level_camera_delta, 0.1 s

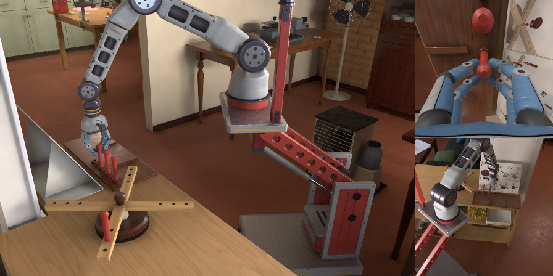R -421 718 1320, 0 100 0, -76 0 -64, 14, tips 19 -14 147, 18 16 147, -18 13 147, -18 -14 147. Base. Camera 1548, 0 45 89, 100 -1 0

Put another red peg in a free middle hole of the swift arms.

R500500500500500500501t500499500i500499500m500495500r500505500 B500500500
